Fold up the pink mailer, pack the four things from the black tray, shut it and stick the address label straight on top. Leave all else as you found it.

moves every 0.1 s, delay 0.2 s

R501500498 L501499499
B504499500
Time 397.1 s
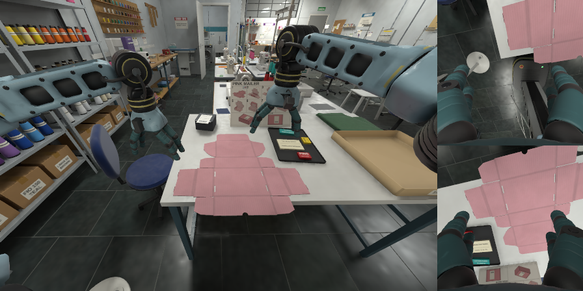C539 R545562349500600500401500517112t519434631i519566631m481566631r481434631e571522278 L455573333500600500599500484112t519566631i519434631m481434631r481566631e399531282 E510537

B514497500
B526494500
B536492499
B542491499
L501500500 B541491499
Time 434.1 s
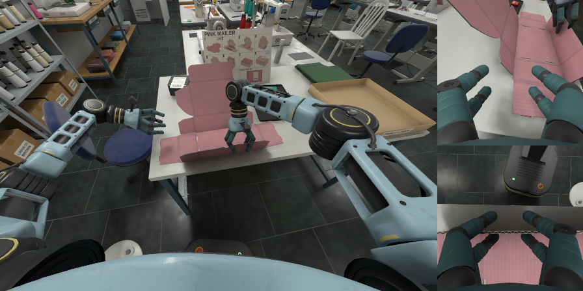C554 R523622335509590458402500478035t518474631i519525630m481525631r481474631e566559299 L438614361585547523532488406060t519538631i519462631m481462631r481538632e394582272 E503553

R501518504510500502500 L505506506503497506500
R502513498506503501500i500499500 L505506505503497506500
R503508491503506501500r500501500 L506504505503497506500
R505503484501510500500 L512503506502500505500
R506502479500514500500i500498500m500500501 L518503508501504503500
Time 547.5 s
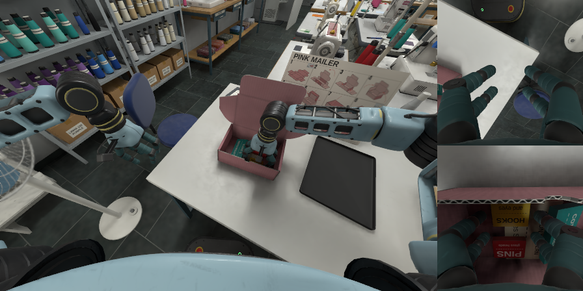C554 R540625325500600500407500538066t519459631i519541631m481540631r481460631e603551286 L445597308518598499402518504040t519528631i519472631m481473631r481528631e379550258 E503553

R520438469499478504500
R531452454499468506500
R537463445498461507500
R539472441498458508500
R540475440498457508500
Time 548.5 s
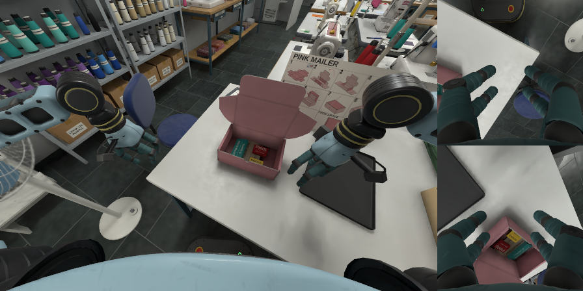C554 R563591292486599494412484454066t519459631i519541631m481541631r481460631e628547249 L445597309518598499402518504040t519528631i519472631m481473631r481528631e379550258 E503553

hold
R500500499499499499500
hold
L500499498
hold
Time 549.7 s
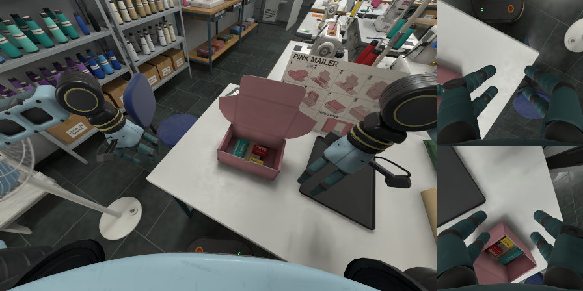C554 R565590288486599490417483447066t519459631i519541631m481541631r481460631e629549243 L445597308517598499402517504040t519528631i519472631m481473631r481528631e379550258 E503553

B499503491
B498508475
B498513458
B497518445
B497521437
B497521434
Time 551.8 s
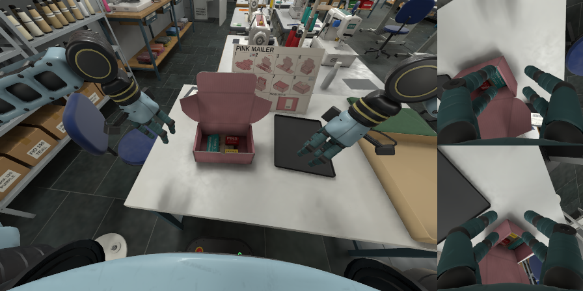C554 R565586305471596499433478429037t519475632i519528632m481526631r481474632e628548248 L458584320520598508411515544040t519528631i519472631m481472631r481528631e387545274 E503553

R501486557516481516500t500518493i500475489m500475489r500525489 L545452537518538497500e538483530
R501486558516481517500t500504499i500493498m500494498r500506498e486498533 L545452538518538497500e541483528
R500487558516481517500t500494503i500508503m500509503r500491503 L546453538518537497500
R498489558515482516500 L549456538517536497500
R494494556514484515500 L557466538515530498500
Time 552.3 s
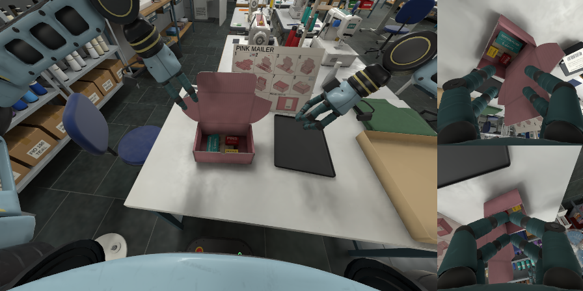C554 R565580329448585505461482410001t519490627i519507626m481507626r481493626e624547259 L477563336530594517450501586040t519528631i519472631m481472631r481528631e403537289 E503553

R488500553513486513500 L565479537512523498500
R479510547510489510500 L571495534508514499500
R473518539507493507500 L570505529e574494511
R477517525505496504500 L550508518503502499500
R486509512503499502500 L526505508
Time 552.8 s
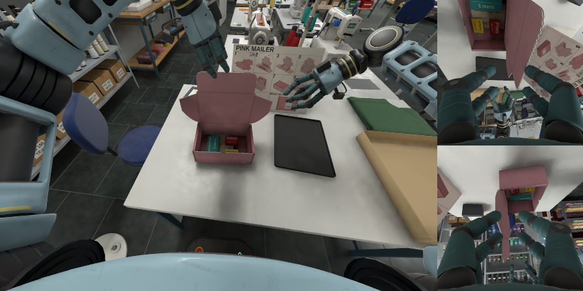C554 R561577355428570503490495401023t519480631i519520631m481520631r481480631e611549277 L504548354541589518494483598040t519528631i519472631m481472631r481528631e428532299 E503553

hold
hold
L498499500
hold
hold
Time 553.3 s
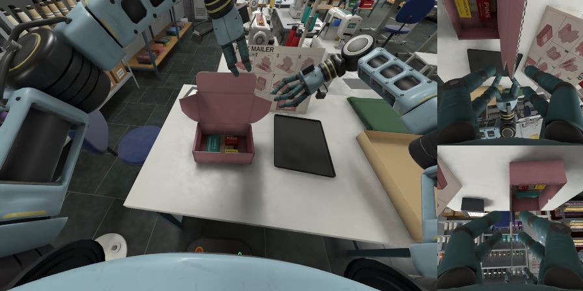C554 R555582361426567503494498400024t519480631i519520631m481520631r481480631e605552283 L517551359542589519496481598040t519528631i519472631m481472631r481528631e441531300 E503553

hold
hold
hold
R498498498 L497499498
hold
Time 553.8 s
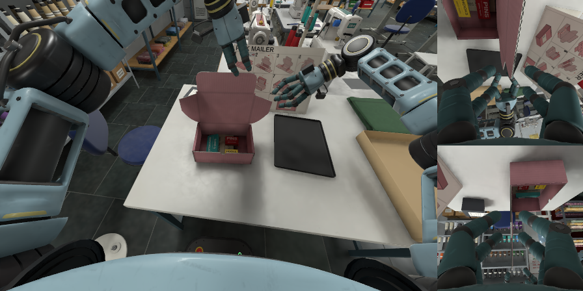C554 R555582361426567504494498400024t519480631i519520631m481520631r481480631e605552283 L517551359542589519496481598040t519528631i519472631m481472631r481528631e441531300 E503553

R498498498
R498499498
hold
hold
R488508502499498500500 L503511501500499500500
R477517505499496500500 L508523503500498500500
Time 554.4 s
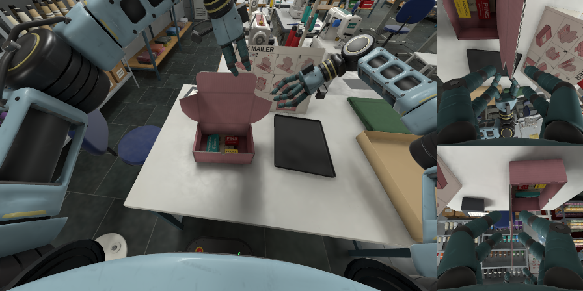C554 R555581361426567504494498400024t519480631i519520631m481520631r481480631e605552283 L516550359542589519496481598040t519528631i519472631m481472631r481528631e441531300 E503553

R472522505 L511531505
R475520503 L512531506
R483514500 L511525504
R490507498 L509519502
L505511500
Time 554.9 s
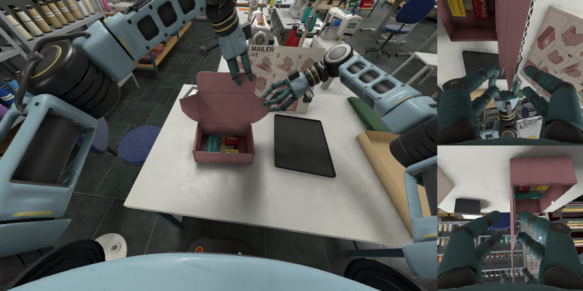C554 R547588363425567500497497400024t519480631i519520631m481520631r481480631e601554286 L520560361542589519494481598040t519528631i519472631m481472631r481528631e443535301 E503553

R497501498
hold
L499500499
hold
hold
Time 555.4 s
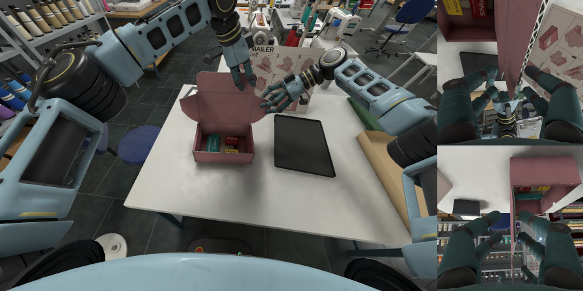C554 R545590363425567500497497400024t519480631i519520631m481520631r481480631e600556287 L522564362542589520494481598040t519528631i519472631m481472631r481528631e444537302 E503553

hold
Rt500506500i500495500m500496500r500504500
hold
Rt500506500m500496500r500504500
Rt500506500i500495500m500496500r500504500
Rt500506500i500495500m500496500r500504500
Rt500506500i500495500m500496500r500504500
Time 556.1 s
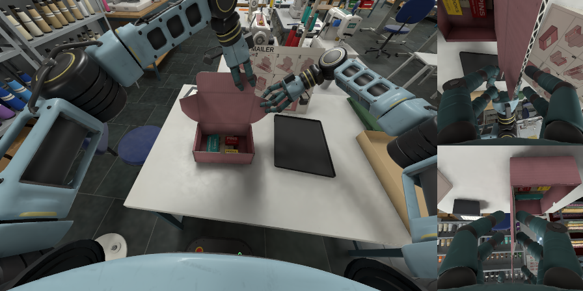C554 R545590363425567500497497400014t519486631i519516631m481517631r481483631e600556287 L522564362542589520494481598040t519528631i519472631m481472631r481528631e444537302 E503553

Rt500506500i500495500m500496500r500504500
Rt500505500i500495500m500496500r500504500
Ri500495500m500496500r500504500
Rt500501499i500500499m500496500r500504500
Ri500500499m500501500r500504500
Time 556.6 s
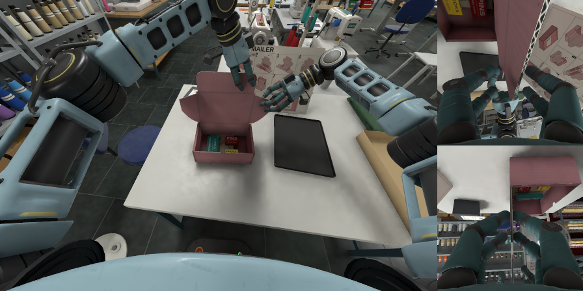C554 R545590363425567500497497400001t519494632i519511631m481512631r481488631e600556287 L522564362542589520494481598040t519528631i519472631m481472631r481528631e444537302 E503553

Rt500501499r500504500
Rt500502499i500498499m500498499r500501500
Rt500512494i500481491m500481491r500515492
Rt500522487i500467479m500466479r500530479
Rt500529480i500459468m500459468r500538468
Rt500528480m500461469
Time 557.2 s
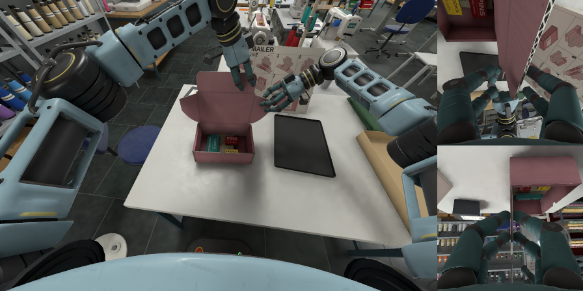C554 R545590363425567500497497400000t519494631i519510631m481510631r481494630e600556287 L522564362542589520494481598040t519528631i519472631m481472631r481528631e444537302 E503553

hold
Rt500527481r500536469 L498500497
L498500490
L498499483501499500500
L498500477503498500500e481496499
L498501475505498500500
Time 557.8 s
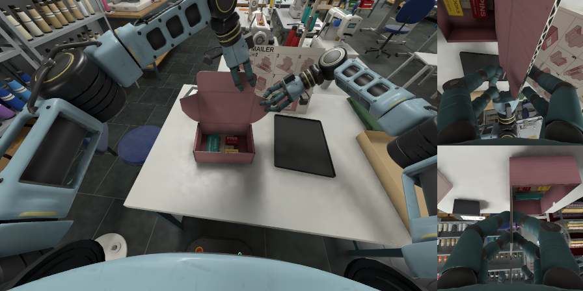C554 R545590363425567500497497400000t519496630i519508630m481507630r481495630e600556287 L522564361542589520494481598040t519528631i519472631m481472631r481528631e443537302 E503553

L498505474507497499500
L499509475507497499500
L499513477506497499500t500498500
Ri500462469m500460467r500534471 L499516479505498500500t500498500i500502500m500502500r500498500
L499520482504498500500t500493499i500508498m500508498r500492498
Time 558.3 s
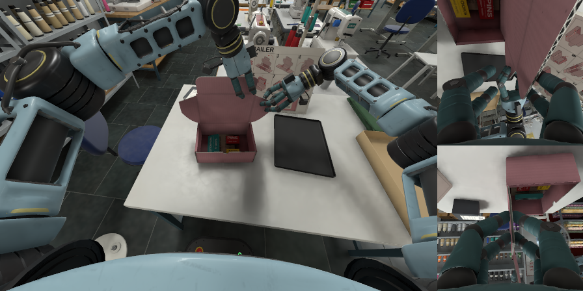C554 R545590363425567500497498400000t519495630i519507630m481508631r481496629e601556287 L522565354541587528491474596042t518530631i519472631m481472631r481529631e434536301 E503553

Rr500532473 L500522485504498500500t500488497i500515496m500515496r500484496
L500524489503498500500t500481495i500522493m500521493r500477493
L499527493503498500500t501484497i500516495m500516495r500484496
L499528497502498500500t501500501i500488503m500487503r500510503
L499529500501498500500t501501502m500483504
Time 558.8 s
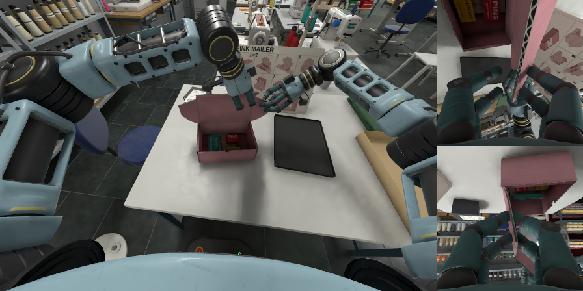C554 R545590363425567500498499400000t518495630i519507630m481510631r481498629e600556287 L522572346540583537487465593028t518528630i519484628m481485628r481518628e429538301 E503553

L499527503m500483503r500516504
Rm500459466 L499517504t502496501i500491501m500492501
L498500500497500499500t502494501i500496500m500499500
L498486497496501499500i500499500
L498477498495502500500t501498500e503491499
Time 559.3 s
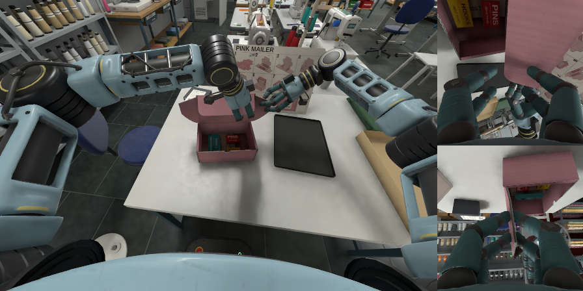C554 R545590363425566501497498400000t518496630i519508630m481509631r481497629e600556287 L523580346539582542485461591041t518530631i519473631m481470632r481527631e428541301 E503553

L499473502495502500500t501499500e506489499
L499472509495502500500m500501500
L496470514495502500500t500501500
L480462514495502498500
L459458513495503497500t499502500
